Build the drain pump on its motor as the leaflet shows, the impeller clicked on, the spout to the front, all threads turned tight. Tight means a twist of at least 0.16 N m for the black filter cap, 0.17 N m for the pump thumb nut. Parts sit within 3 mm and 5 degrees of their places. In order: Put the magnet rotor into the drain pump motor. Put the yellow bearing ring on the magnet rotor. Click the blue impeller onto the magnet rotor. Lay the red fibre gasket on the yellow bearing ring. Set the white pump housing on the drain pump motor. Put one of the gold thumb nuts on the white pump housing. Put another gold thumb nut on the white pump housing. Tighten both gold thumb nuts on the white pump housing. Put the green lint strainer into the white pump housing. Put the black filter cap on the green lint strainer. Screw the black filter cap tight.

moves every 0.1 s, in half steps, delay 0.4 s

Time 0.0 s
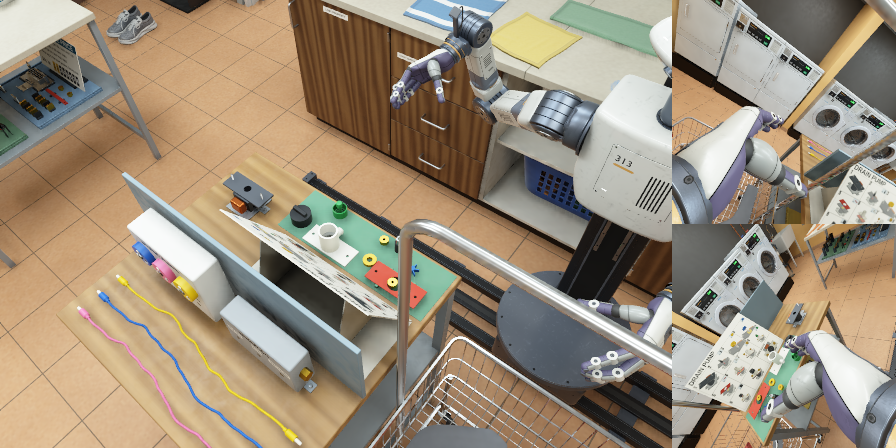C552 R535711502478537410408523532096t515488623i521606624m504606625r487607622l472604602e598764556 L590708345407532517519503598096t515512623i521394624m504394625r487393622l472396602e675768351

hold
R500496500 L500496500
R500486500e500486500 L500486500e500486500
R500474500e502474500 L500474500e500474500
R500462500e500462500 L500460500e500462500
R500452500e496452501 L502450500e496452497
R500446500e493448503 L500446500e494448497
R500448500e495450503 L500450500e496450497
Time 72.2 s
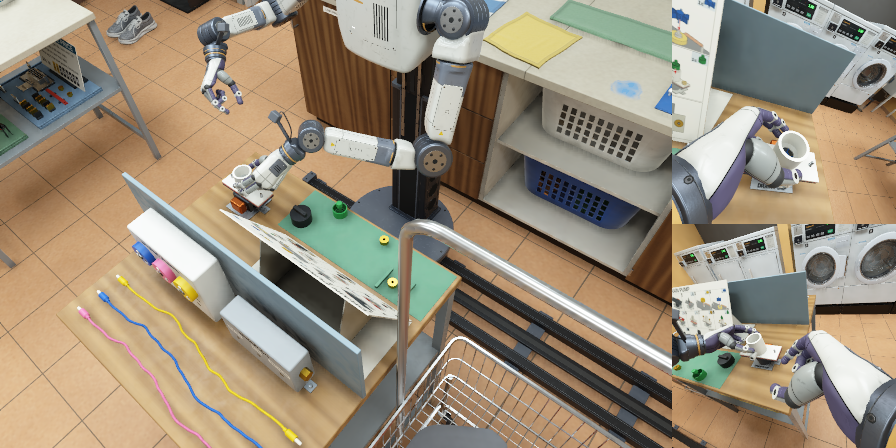C552 R409740544556567451434500424021t515522624i515572625m506543575r490540567l479539560e437734655 L420760492426558534537494593064t515494625i524414626m506415625r490458558l478459553e545754497

L525460486489520482500r500500502
L533472481486528475500r500500502l500500502
L536484479486530475500
L529490482489526480500r500500502
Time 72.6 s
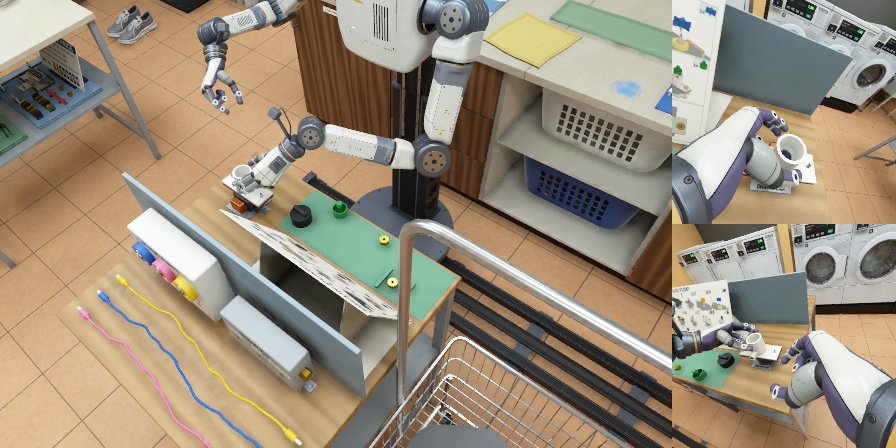C552 R409740544556567451434500425021t515522624i515572625m506543575r490540567l479539560e437734655 L421756492426559533537494593065t515493624i524414626m506414625r490459562l478460556e544753496

L522494489492518485500
Ll501501501
hold
L500500500
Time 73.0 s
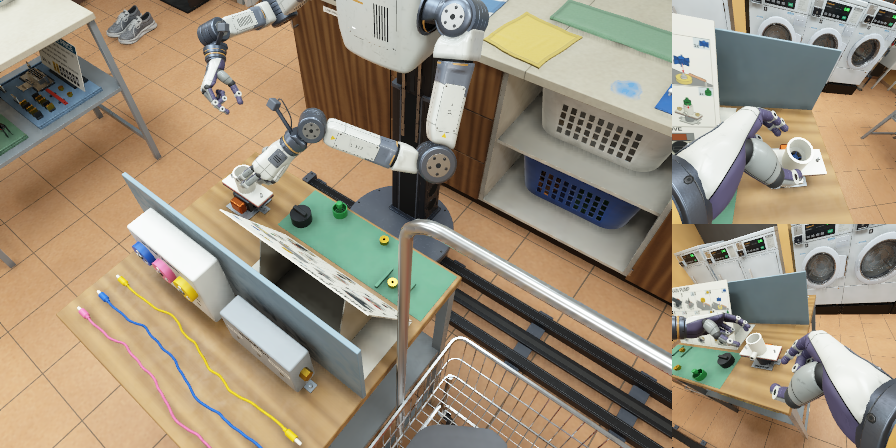C552 R409740544556567451434500424021t515522624i515572625m506543575r490540567l479539560e437734655 L427750489442572539551496586065t515493624i524414626m506414625r490459565l478460559e545745482

hold
hold
Li500499500m500501500
Lt500504500i498494500m499511498
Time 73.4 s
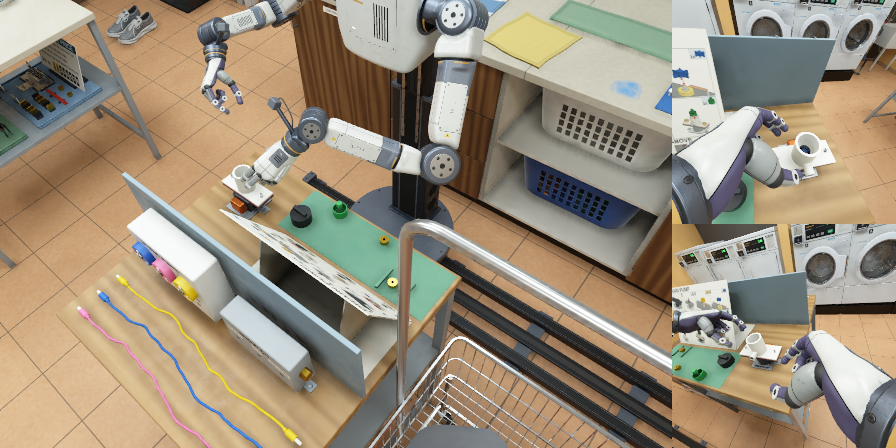C552 R409740544556567451434500424021t515522624i515572625m506543575r490540567l479539560e437734655 L430750488450577540558495581065t515493624i524414626m506414625r490459566l479461560e546742477

Lt500511500i495487500m498532481
Lt500517499i494484498m499539462
Lt500515499i494487498m501530458
Lt500509498i496493498
hold
Lm500501494
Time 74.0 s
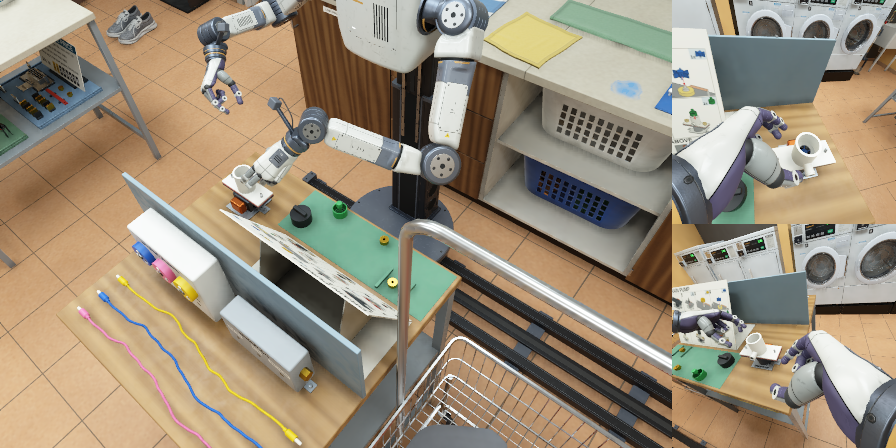C552 R409740544556567451434500424021t515522624i515572625m506543575r490540567l479539560e437734655 L430750488450577540558495581065t515495625i523410626m506420624r490460566l479461560e546742477

Lm500500495
hold
hold
hold
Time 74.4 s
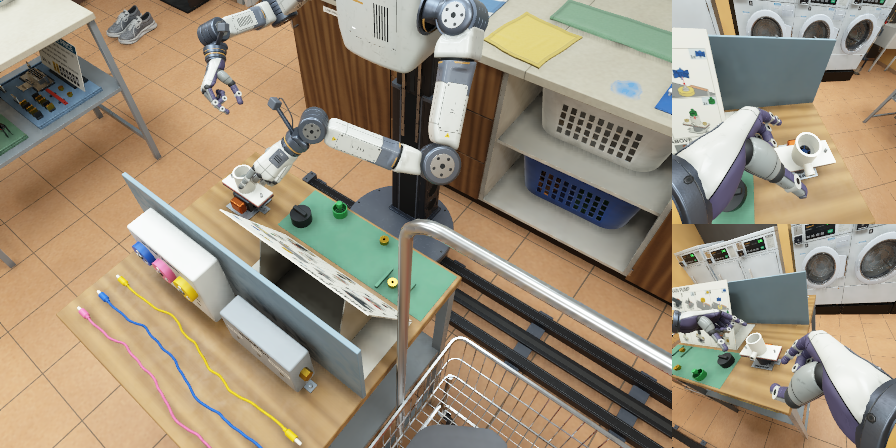C552 R409740544556567451434500424021t515522624i515572625m506543575r490540567l479539560e437734655 L430750488450577540558495581072t515512623i516394624m506457580r490460566l479461560e546742477

L520504491495506495500t500485502i500517502
L541508482491514491500
L561512473486520488500t500487501i500515501
L570516468482524485500i500511499e559466457
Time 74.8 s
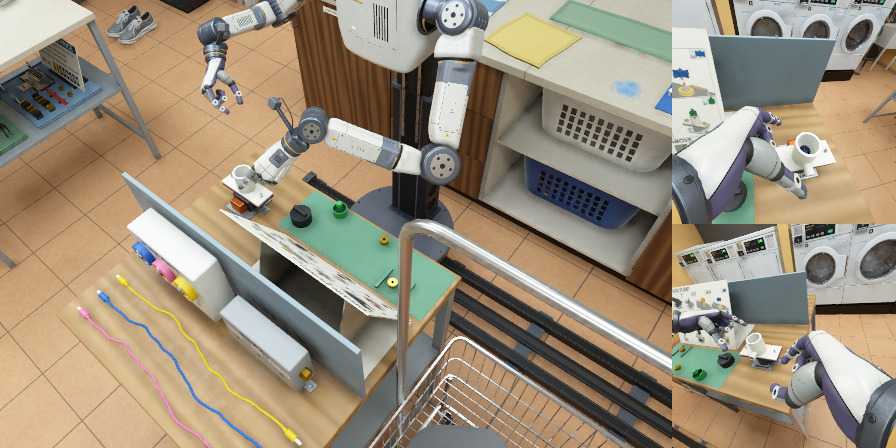C552 R409740544556567451434500424021t515522624i515572625m506543575r490540567l479539560e437734655 L430750488450577540558495581072t515512623i516394624m506457575r490460566l479461560e546742477

L578518466478526482500i499511500
L583516464478528482500t500498498i500512500
L586518465478530482500t500490499i500510500
L589520463476530482500t500488500i500505500
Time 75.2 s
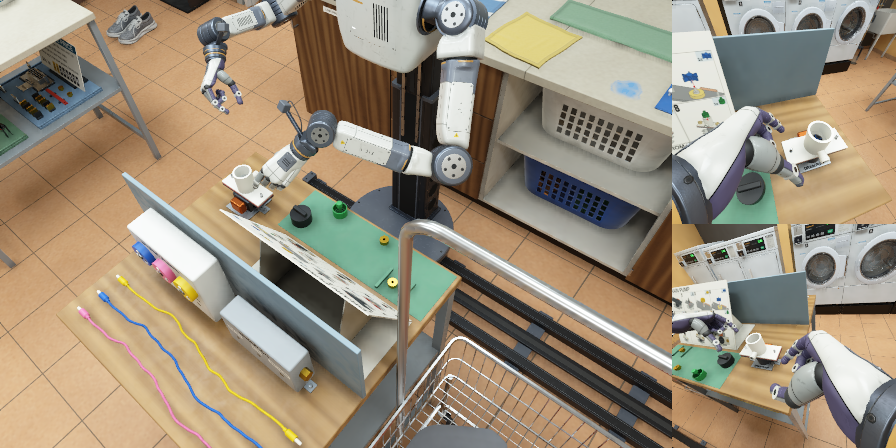C552 R409740544556567451434500424021t515522624i515572625m506543575r490540567l479539560e437734655 L440752484460583539566497575047t515497627i516412626m506457575r490460566l479461560e552739473

L588520465476530482500t500488500i500504500
L589520463476530482500t499500500i500501500
L586518465474528486500t500497500i500507499m500499499r500500499l500500499
L588520465473528490500t500497500i500501500m500499500r499500500
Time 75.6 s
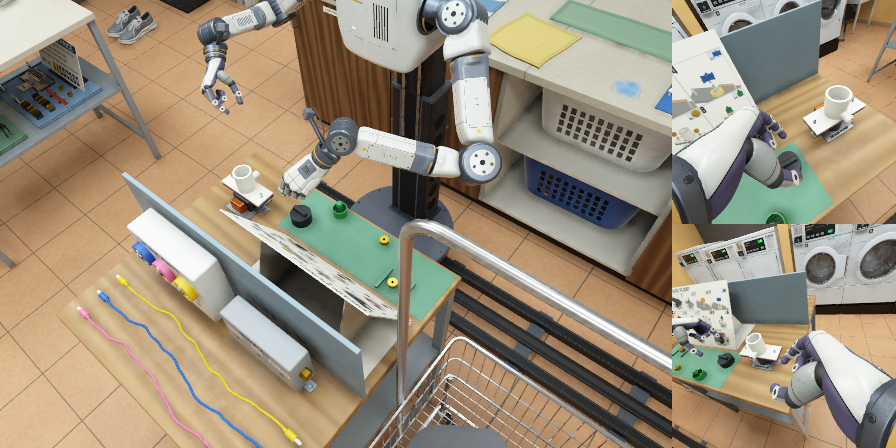C552 R409740544556567451434500425021t515522624i515572625m506543575r490540567l479539560e437734655 L457756476477592531579499561035t515491624i515425625m506457574r490460566l479461560e567731465

L590522468473530492500
L590522466471530491500t500495500
L588520467473528492500t500495499i500505499r500500499
L588520467473528492500t500498500i499500500r501500500
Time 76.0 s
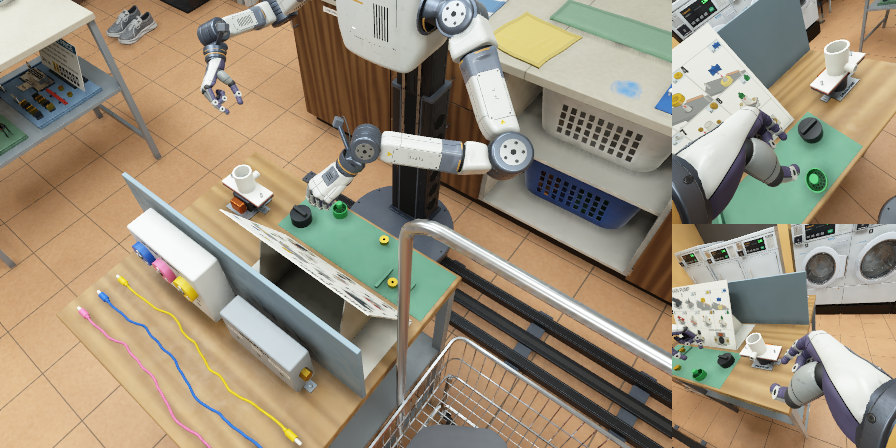C552 R409740544556567451434500424021t515522624i515572625m506543575r490540567l479539560e437734655 L476760468493598516590499544027t515485624i515429625m506457574r490460566l479461560e582722462

L582520470475528494500
L575518471477524494500
L560514477482518497500i500499500
L545512483486514498500
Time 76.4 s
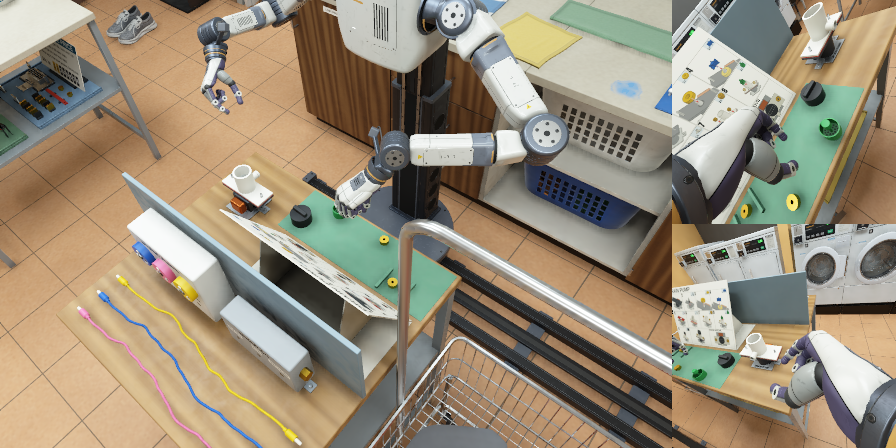C552 R409740544556567451434500424021t515522624i515572625m506543575r490540567l479539560e437734655 L495764461500600497597501524020t515479624i515430625m506456574r490460566l479461559e599712463

L524506492492508499500
L509502497
hold
hold
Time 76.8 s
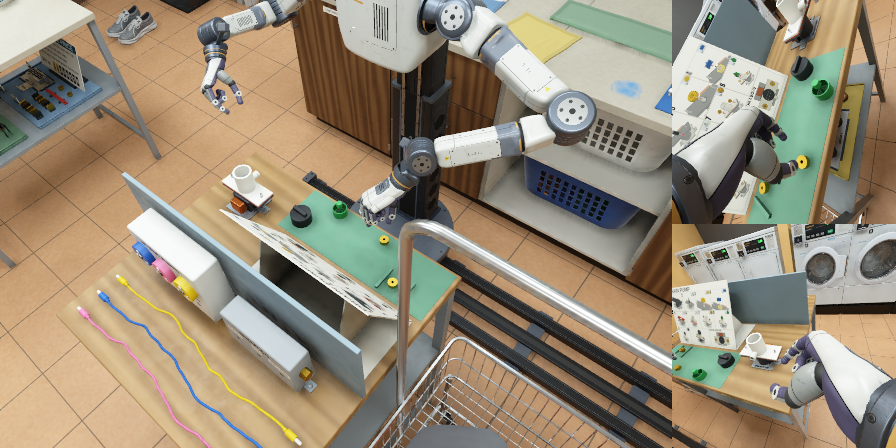C552 R409740544556567451434500425021t515522624i515572625m506543575r490540567l479539560e437734655 L509768455501598482600500509022t515479624i515428625m506456574r491460566l479461559e612701466

L499520496
L499540492
L502552490
L502550490
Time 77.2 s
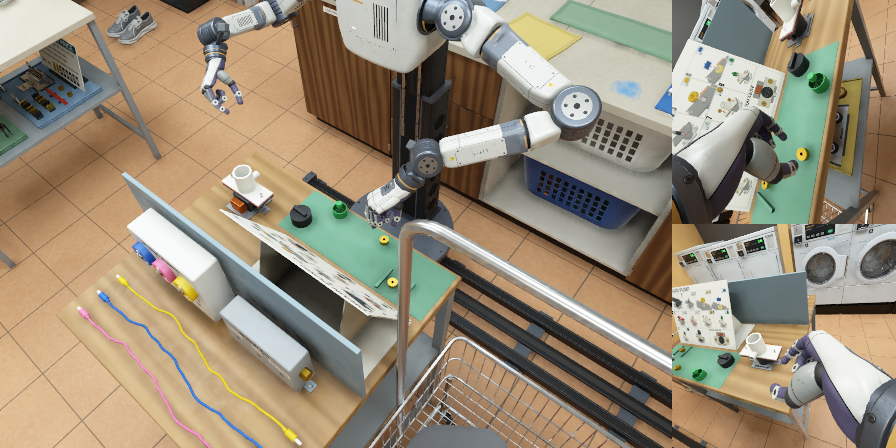C552 R409740544556567451434500425021t515522624i515572625m506543575r490540567l479539560e437734655 L512768454501598479600500506022t515479624i515428625m506456574r491460566l479461559e614698467

L501544492e490516498
L501536494e490512498
L499520496
hold
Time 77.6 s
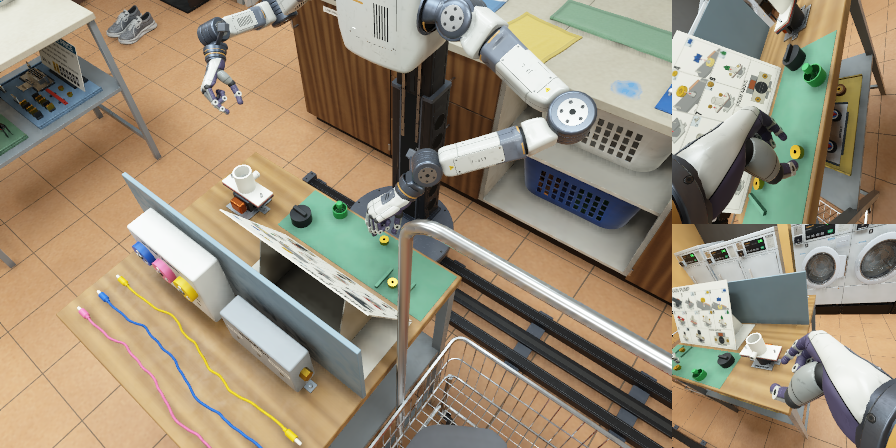C552 R409740544556567451434500424021t515522624i515572625m506543575r490540567l479539560e437734655 L512776452501598480600500506022t515479624i515428625m506456574r491460566l479461559e613701467

L500500500
hold
hold
Lt500495500i500505500
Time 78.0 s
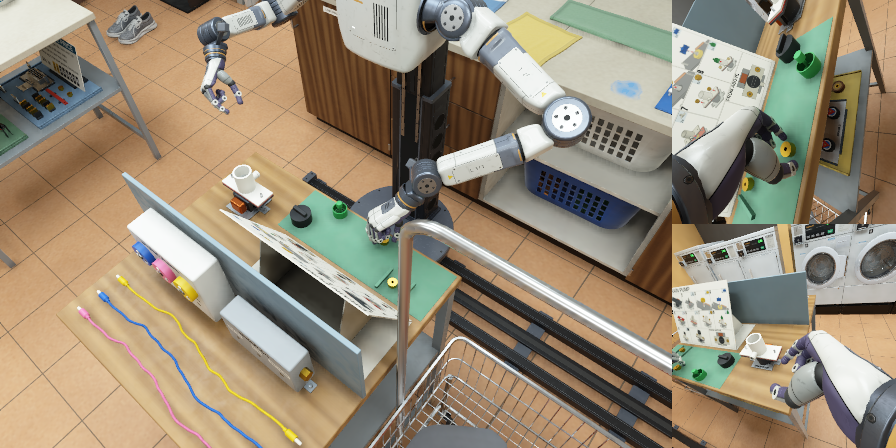C552 R409740544556567451434500424021t515522624i515572625m506543575r490540567l479539560e437733655 L511782451501598480600500506022t515479624i515428625m506456574r491460566l479461559e611704467

hold
Lt500495500i500505500
Lt500496500i500505500
Lt500496500i500505500
Lt500496500i500505500
Lt500496500i500501500
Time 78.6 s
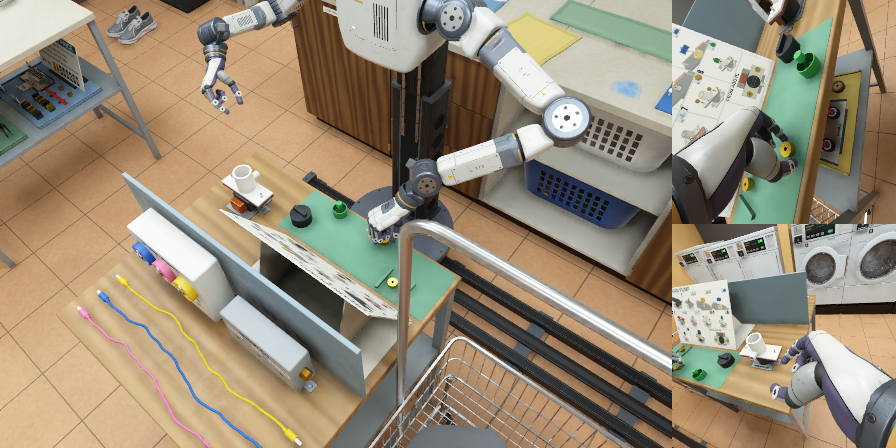C552 R409740544556567451434500424021t515522624i515572625m506543575r490540567l479539560e437734655 L512782451501598480600500506016t515475624i515432625m506456574r491460566l479461559e611704467

Lt500497499i500505499
Lt500493498i501509497m500500497r499500498l500499498
Lt501489497i502513496r499500497l501500497
Lm500500497l501499497
Lt501488497m500500497r500500497l501499498
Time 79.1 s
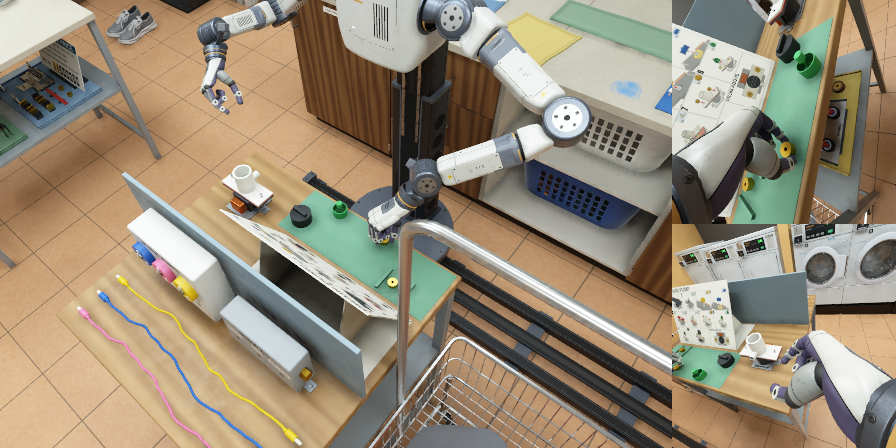C552 R409740544556567451434500424021t515522624i515572625m506543575r490540567l479539560e437734655 L512782451501598479600500506011t515472625i515435626m506456574r491460566l479461559e611704467

L500484500m500500497r500500497l501500498
L500454500m500500497l500500498
L498420500m500500497r500500497l500500498
L493394503
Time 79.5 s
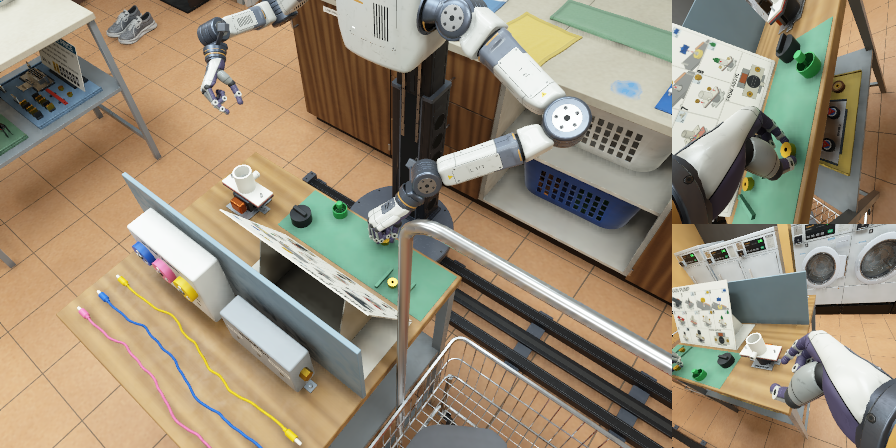C552 R409740544556567451434500424021t515522624i515572625m506543575r490540567l479539560e437734655 L512782451501598479600500506010t515472624i515437625m506456572r490460563l479461557e611704467

L487378508t501488497m500500497r500499497l500499498
L480372511
L474372512m500500497r500499498l500499498
L472372512
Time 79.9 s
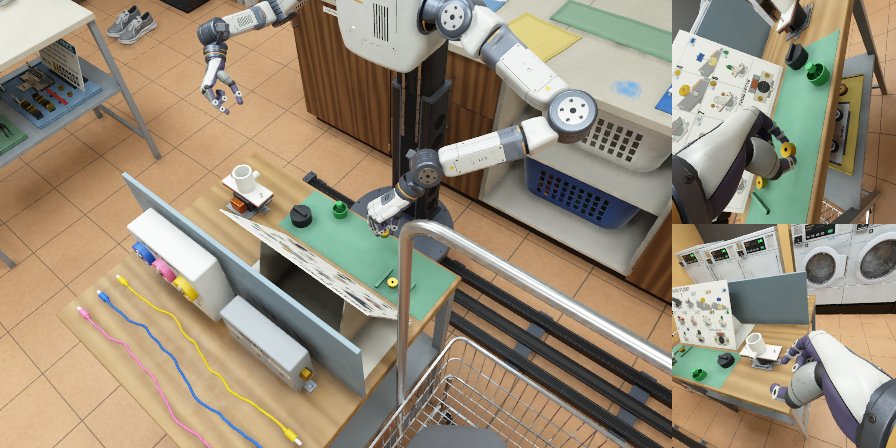C552 R409740544556567451434500424021t515522624i515572625m506543575r490540567l479539560e437734655 L511774451501598479600500506010t515472624i516437625m506456568r490460560l479460554e613700467

L456382519
L432400532m500499499r500499499l500499499
L408432544e381542445
L391464552
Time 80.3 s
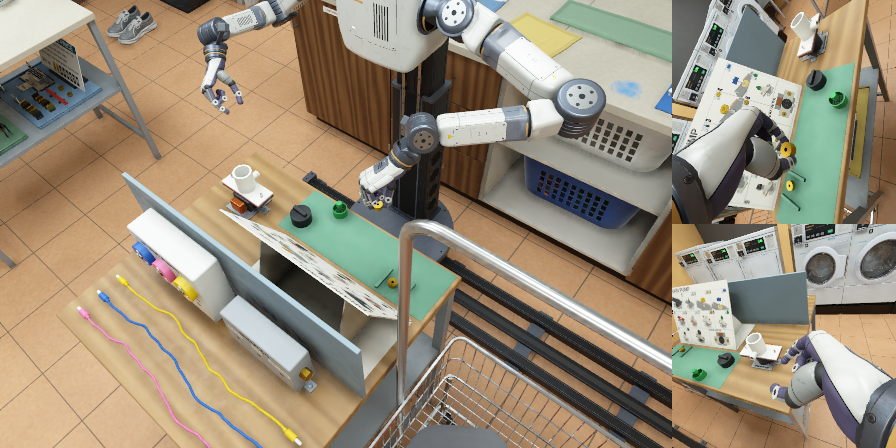C552 R409740544556567451434500424021t515522624i515572625m506543575r490540567l479539560e437734655 L508748453501598479600500506010t515472624i516437625m506456565r490459558l478459552e613693465

L380488556r499499499
L377498560
L381500560
L381500560
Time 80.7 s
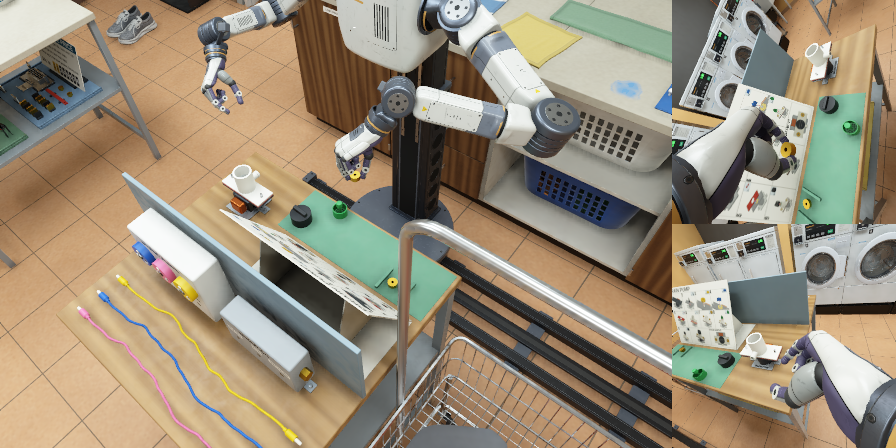C552 R410740544556567451434500424021t515522624i515572625m506543575r490540567l479539560e437734655 L493727461501598480600500506011t515472624i516437625m506455563r490458556l478458551e598698457

L381500560
L379500560
L381500560e372494530
L381500560e379488538
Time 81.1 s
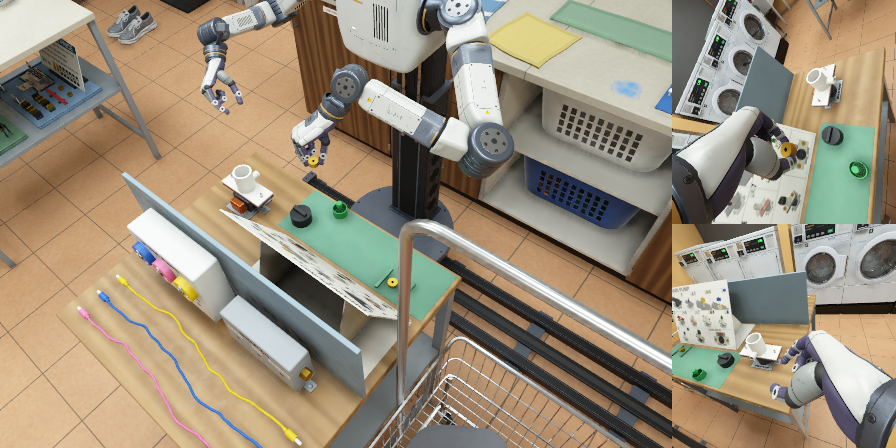C552 R409740544556567451434500424021t515522624i515572625m506543575r490540567l479539560e437734655 L468726473502598480600499506011t515472624i516437625m506455563r489457556l478458551e566706451

L382500558
L382504558
L388524555
L401554549
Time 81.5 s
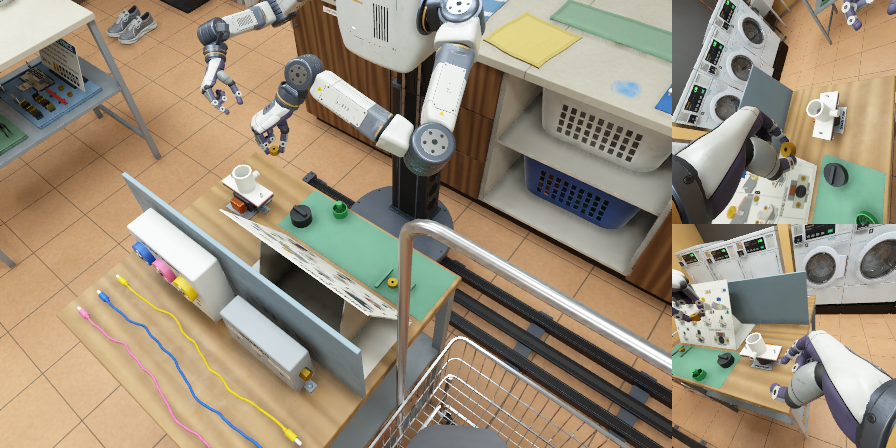C552 R409740544556567451434500424021t515522624i515572625m506543575r490540567l479539560e437734655 L446726483502598480600499506011t515472624i516437625m506455563r489457556l478458551e537707456

L419586540
L443610527
L465616517e491542533
L478602511e498522516
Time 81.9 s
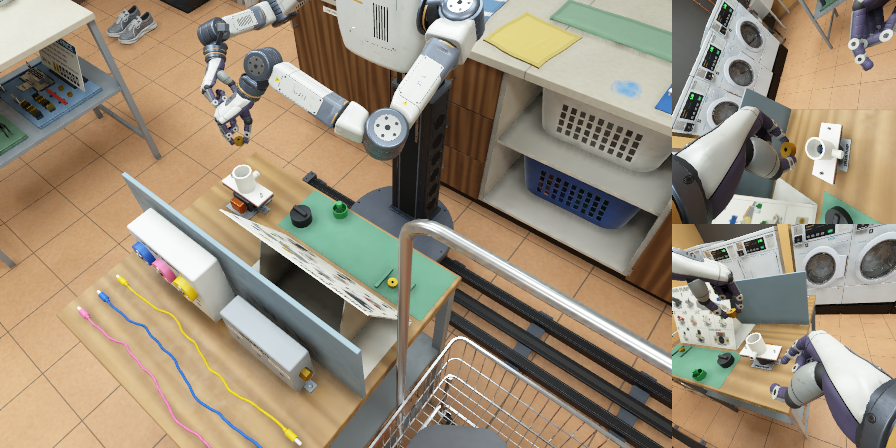C552 R409740544556567451434500424021t515522624i515572625m506543575r490540567l479539560e437734655 L419729497502598479600499507011t515472624i516437625m506455563r489457556l478458551e514705467

L485578506e497502504
L491558503e498492498
L498538500e499490496
hold
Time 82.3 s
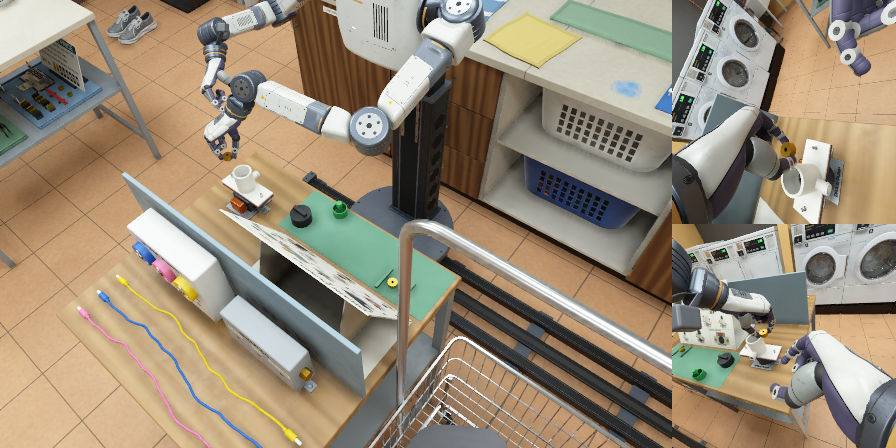C552 R409740544556567451434500424021t515522624i515572625m506543575r490540567l479539560e437734655 L408750502502598479600499506011t515472624i516437625m506455563r489457556l478458551e506712478

hold
L500500500
hold
hold
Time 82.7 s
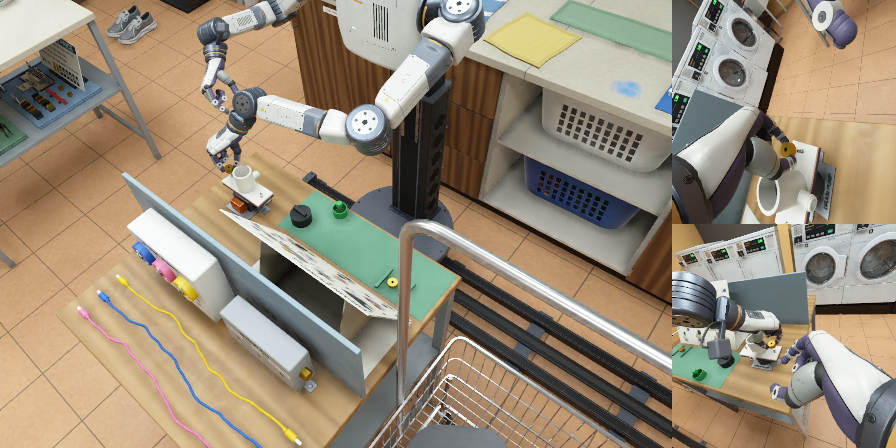C552 R409740544556567451434500424021t515522624i515572625m506543575r490540567l479539560e437734655 L407761503502598479600500506011t515472624i516437625m506455563r489457556l478458551e505711478

L499504504
L499510504e496492499
hold
L500502500
hold
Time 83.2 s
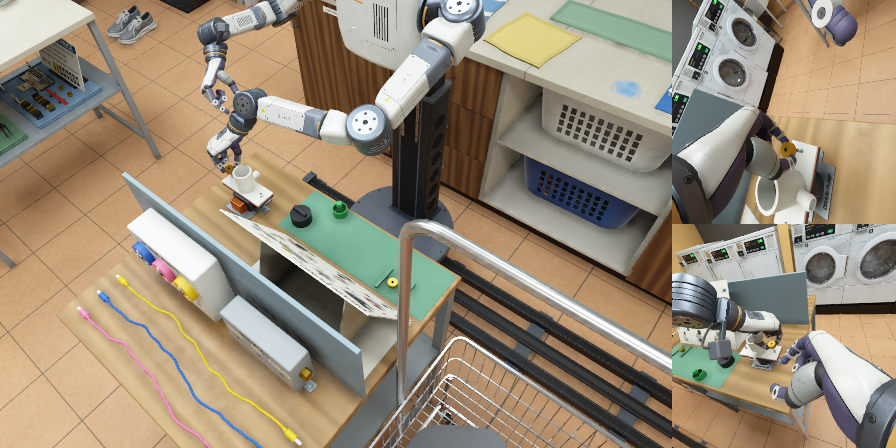C552 R409740544556567451434500424021t515522624i515572625m506543575r490540567l479539560e437734655 L407761503501598479600500506011t515472624i516437625m506455563r489457556l478458551e505711478

hold
hold
L502506500500500498500
L502512500
L500516500t502487496i501510497r500499500
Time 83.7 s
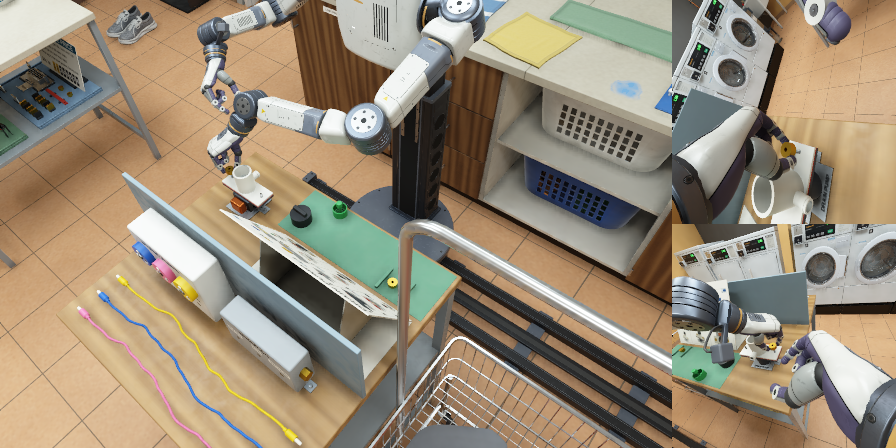C552 R409740544556567451434500424021t515522624i515572625m506543575r490540567l479539560e437734655 L407762504501598479600500506011t515472624i516437625m506455563r489457556l478458551e505710478

L500518500
hold
hold
hold
Lt501489497
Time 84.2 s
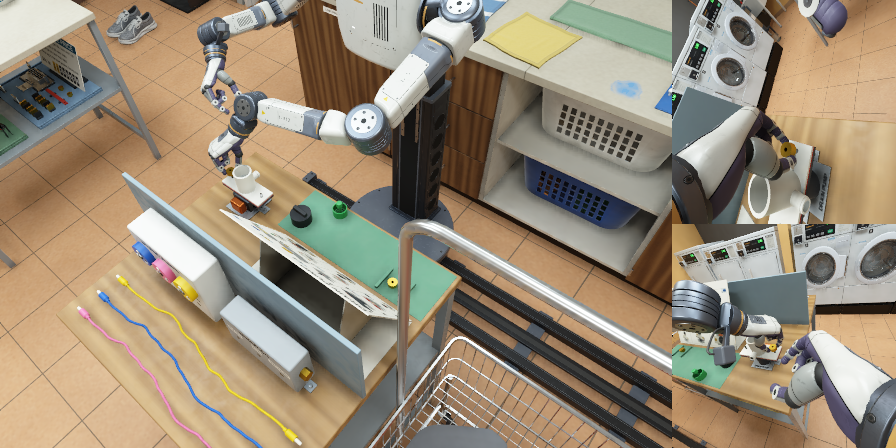C552 R409740544556567451434500424021t515522624i515572625m506543575r490540567l479539560e437734655 L407764504502598480600499506010t515471624i515437625m506455563r489457556l478458551e505711478

hold
Lt501494499i501506499
Lt501500500i500500501
Lt500502500i500498500
L500502500t500504500i500496500
L500502500t500507500i500492499m500500502r500501502l500501501
Lm500502506r500500504l501503503
Li500496500m500500506r500501504l500502504
Lt499501500i500499500m500500506r501503504l501501506
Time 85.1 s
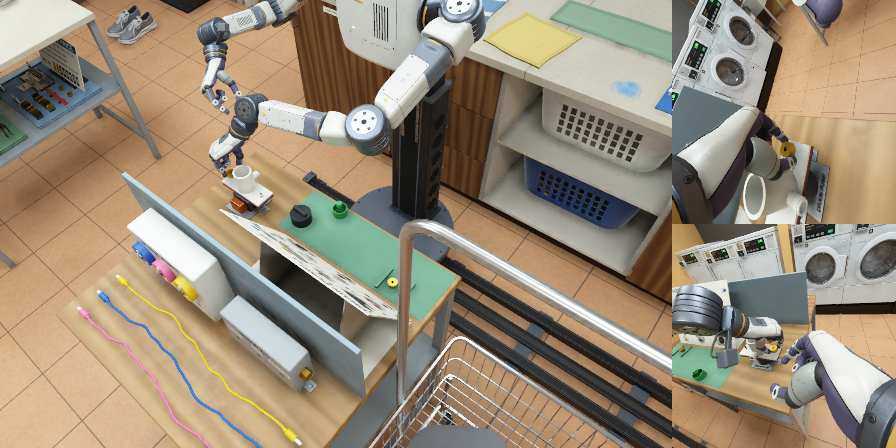C552 R409740544556567451434500424021t515522624i515572625m506543575r490540567l479539560e437734655 L407766504502598480600499506012t516472624i515435626m506455563r490457556l478458551e505712479

L500484500m500500506r500503504l501500505
L500456500m500501504r500501504
L505426495500498500500m500501503r500499503l501501502
L519406485502494500500r500500502l500500502
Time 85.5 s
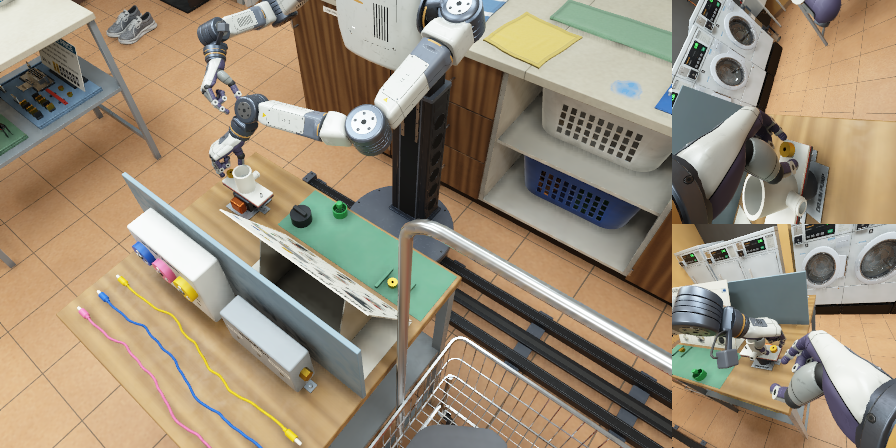C552 R409740544556567451434500424021t515522624i515572625m506543575r490540567l479539560e437734655 L407766504502598480600499506022t516478624i515428625m506456568r490457559l478460553e505712479

L542408466506488501500r500500502l500500501e528460452
L570430444510478502500e556472438
L591458425512470502500
L600482419512466504500
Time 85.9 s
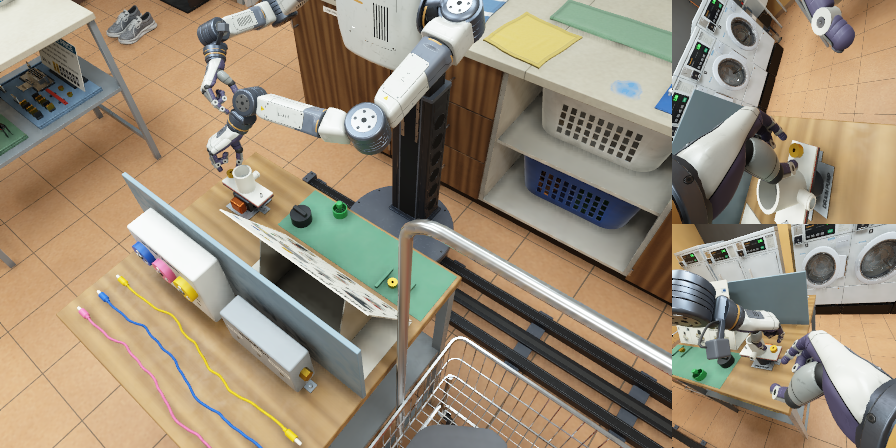C552 R409740544556567451434500424021t515522624i515572625m506543575r490540567l479539560e437734655 L407758504502598480600499507022t515479624i515427625m506456573r490460564l479461558e505709477

L604496417512464504500
L604502417514464504500e609512450
L604502419514466504500
L604502419514466504500
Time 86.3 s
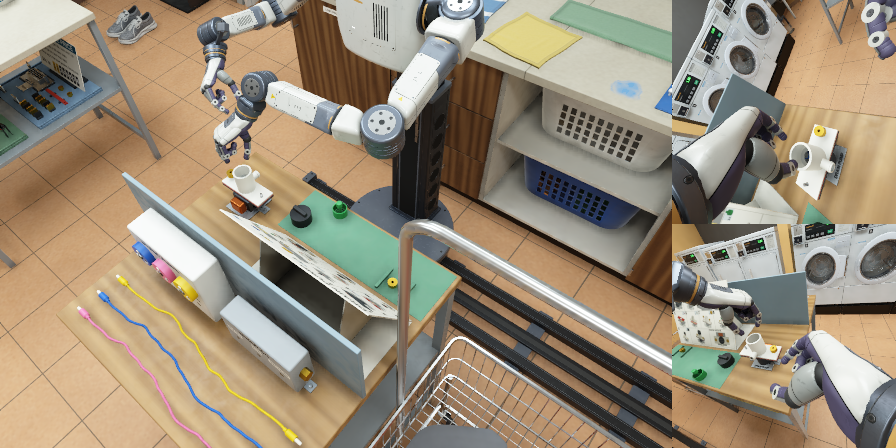C552 R409740544556567451434500424021t515522624i515572625m506543575r490540567l479539560e437733655 L420743494503599485598500521022t515479624i515427625m506457574r490460566l479461559e515703465

L604502419512466504500
L604502417512464504500e618496482
L604500419511466506500e621490489
L606500419511466510500e622488499
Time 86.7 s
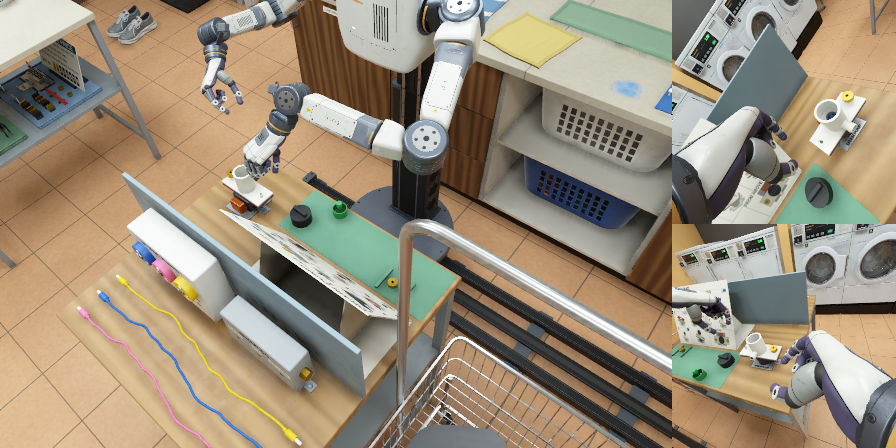C552 R409740544556567451434500425021t515522624i515572625m506543575r490540567l479539560e437734655 L441742477501600495590501544022t515479624i515427625m506457574r490460566l479461559e537706455

L605502421509466509500e622488507
L606500419507466509500e619478513
L604500419506466511500e614470520
L604500421506466511500
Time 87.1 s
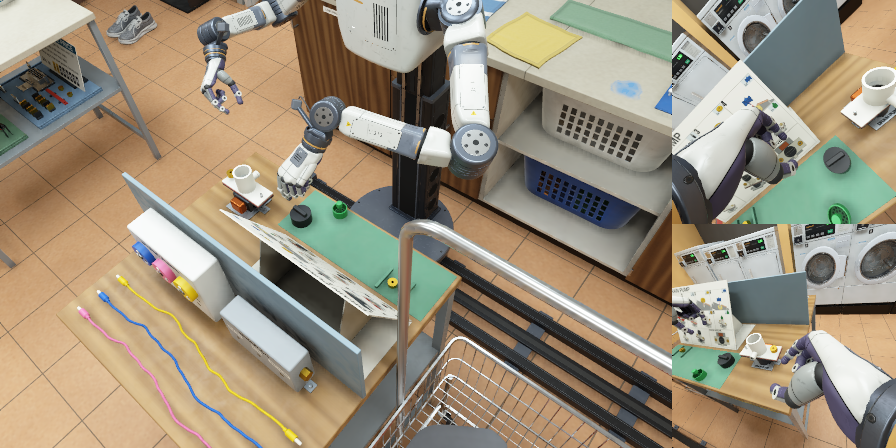C552 R409740544556567451434500425021t515522624i515572625m506543575r490540567l479539560e437734655 L462742460497600503576500565022t515479624i515427625m506457574r490460566l479461559e562706451

L604502421506464511500
L604506421508464511500
L599522424506466511500
L592548431507470509500
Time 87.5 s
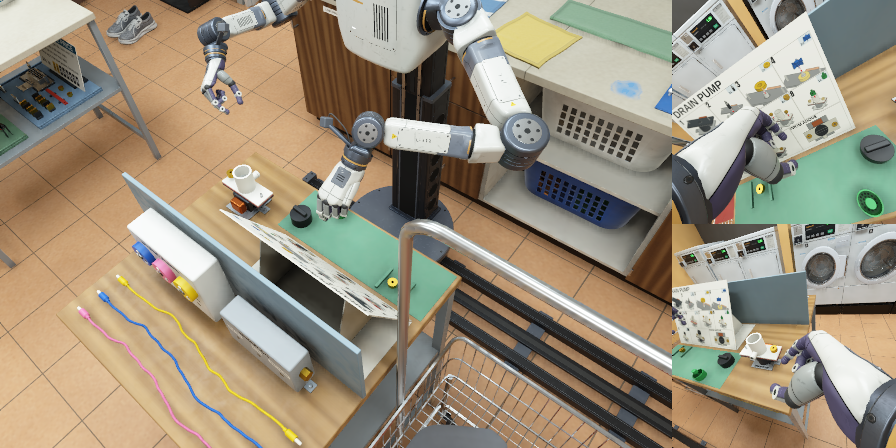C552 R409740544556567451434500425021t515522624i515572625m506543575r490540567l479539560e437734655 L484742444488599507558501581022t515479624i515427625m506457574r490460566l479461559e587702454

L576578443505476507500
L555600458503482507500
L535598473499488504500
L523580483500492502500
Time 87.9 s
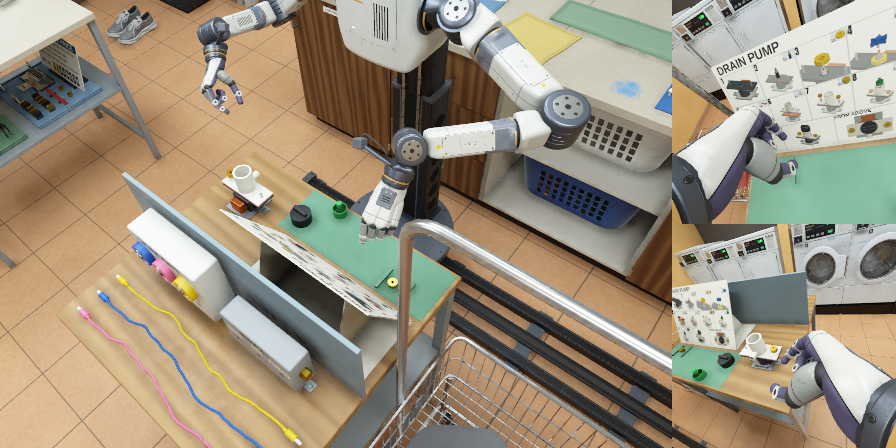C552 R409740544556567451434500425021t515522624i515572625m506543575r490540567l479539560e437734655 L504744428478597508536500593022t515479624i515427625m507457574r490460566l479461559e607694461

L513552492
L507522497
hold
hold
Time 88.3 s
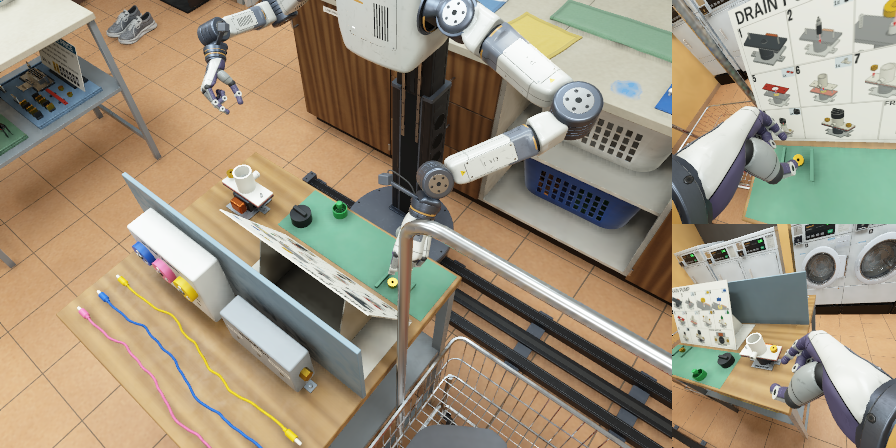C552 R409740544556567451434500425021t515522624i515572625m506543575r490540567l479539560e437734655 L516762419472596507523499597022t515479624i515427625m506457574r490460566l479461559e612695465

hold
hold
L496520501e493502495
L491540505500498502500e485516494
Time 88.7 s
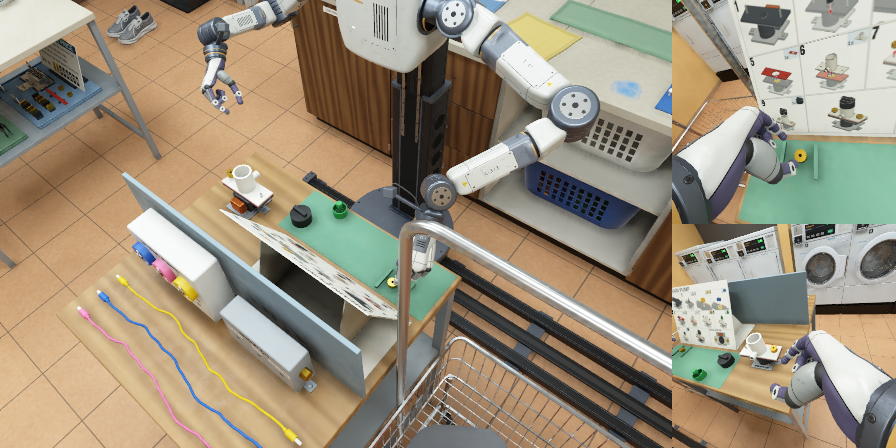C552 R409740544556567451434500424021t515522624i515572625m506543575r490540567l479539560e437734655 L518769417472596507521499598022t515479624i515427625m506457574r490460566l479461559e612697465

L487550504
L489548504
L491542503498500500500
L493534503
L496520499
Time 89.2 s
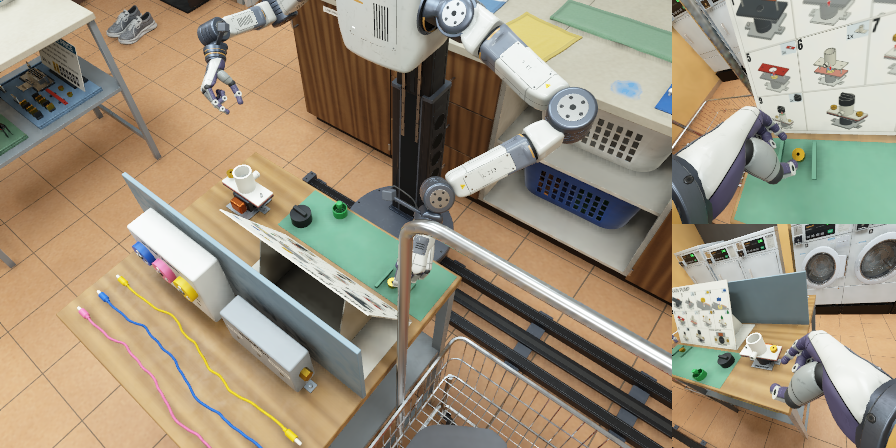C552 R409740544556567451434500425021t515522624i515572625m506543575r490540567l479539560e437734655 L517772418471596507521500598022t515479624i515427625m506457574r490460566l479461559e611698464

hold
hold
hold
Rt500502500i500499500r500500499 Lt500495500i500505500
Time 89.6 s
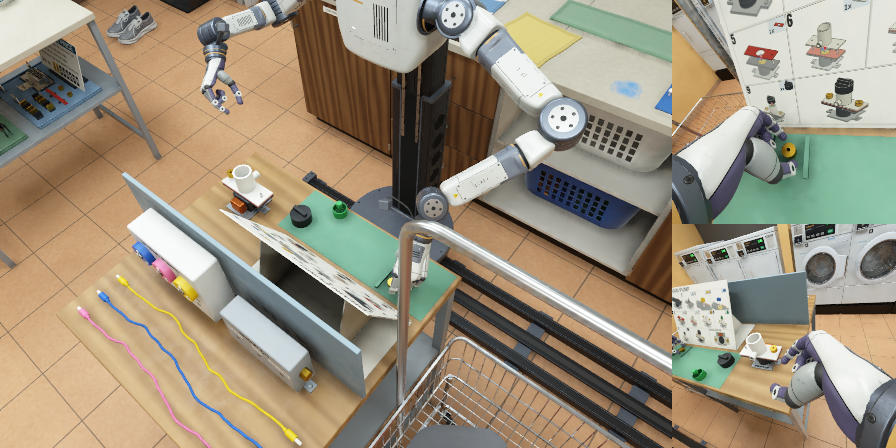C552 R409740544556567451434500424021t515522624i515572625m506543575r490540567l479539560e437734655 L516781418471596506521500598022t515479624i515427625m506457574r490460566l479461559e608703464

Rt500506499i500495499m500500498r500500498l500500498
Rt500501500i500499500m500500499r500500499l501500500 Li500505500
Rt500505500i500496500m500500499r500500499l500500499 Lt500496500i500505500
Rt500499501i500501501m500500501r500500501l500500501 Li500505500
Rt500497501i500501501 Lt500496500i500505500
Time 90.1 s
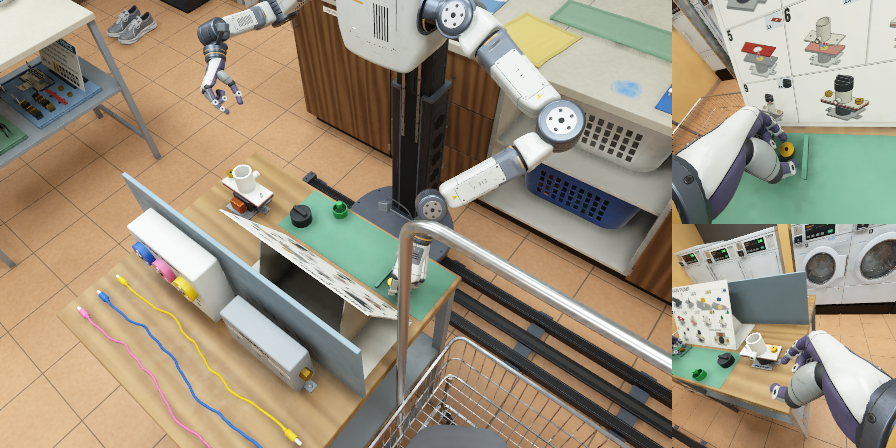C552 R409740544556567451434500424020t515522624i515572625m506543574r490540566l479539560e437734655 L515782418471596506521500598018t515476624i515430625m507457574r490460566l479461559e607704464

Lt500499500i500505500
Lt500497499i500504499
Rt500499500 Lt500493498i501508497m500500498r500500498l500500498
Lt501488497i502510496m500500497r500500497l501500497
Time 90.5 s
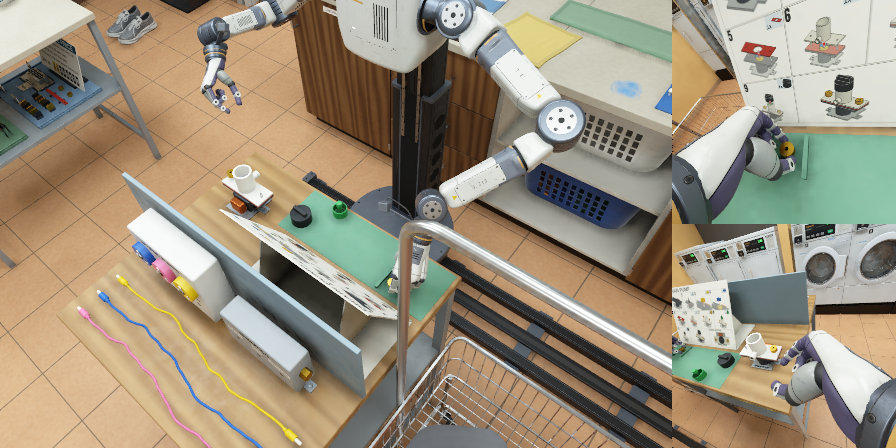C552 R409740544556567451434500424016t515526624i516570625m506543574r490540566l478539559e437734655 L515782418471596506521500598012t515472624i515435626m507457574r490460566l479461559e607704464

hold
Lt501488497i501510497m500500497r500500497l501499497
L493488505m500500497r500500497
L484466514500496500500m500500497l500500498
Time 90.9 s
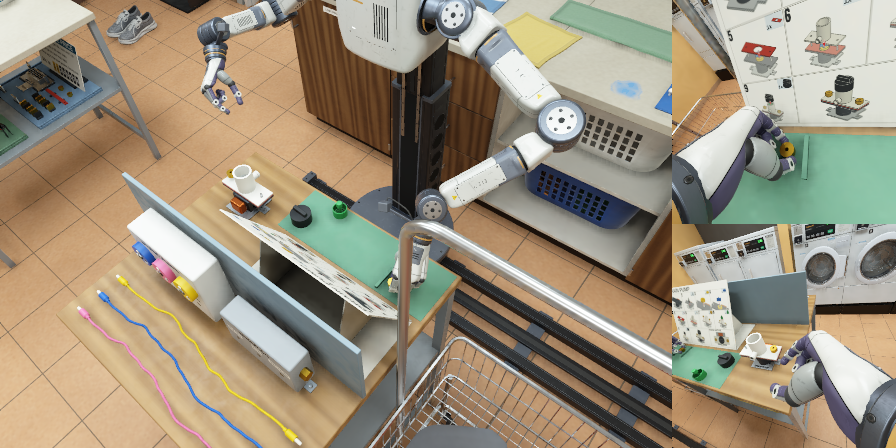C552 R409740544556567451434500424020t515522625i516571626m506543574r490540566l478539560e437734655 L515782418471596506521500598010t515472624i515437625m507457573r490460565l478461558e607704464

L459456532500492500500m500500497r500500497l500500498
L429462556500486500500
R499504492502494502500 L406472572500482500500m500500497r500499497l500499498
R496510477503484505500 L397476577500478500500e413562484
